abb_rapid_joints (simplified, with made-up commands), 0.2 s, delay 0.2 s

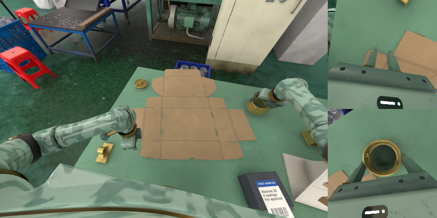R joints 58 34 -47 46 65 -69 -138, 648 -428 66, 40 -11 -91, -28 -96 -1, 97. L joints 26 43 -55 124 87 -120 30, 295 187 45, -7 -3 -100, 96 29 -7, 28. Torso joints 381. Base. Head 11 54. Camera 124 14 608, 57 12 -81, 20 -98 0
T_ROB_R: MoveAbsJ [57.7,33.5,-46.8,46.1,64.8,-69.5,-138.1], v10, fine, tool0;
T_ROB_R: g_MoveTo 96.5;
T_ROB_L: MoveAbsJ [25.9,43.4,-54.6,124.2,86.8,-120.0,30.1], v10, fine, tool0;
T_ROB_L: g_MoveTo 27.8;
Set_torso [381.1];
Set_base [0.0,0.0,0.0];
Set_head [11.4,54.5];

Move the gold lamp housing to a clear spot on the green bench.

T_ROB_R: MoveAbsJ [57.5,32.6,-47.0,43.8,64.1,-67.2,-139.9], v50, fine, tool0;
T_ROB_R: g_MoveTo 86.6;
T_ROB_L: MoveAbsJ [26.0,43.3,-54.6,124.0,86.8,-120.0,30.1], v10, fine, tool0;
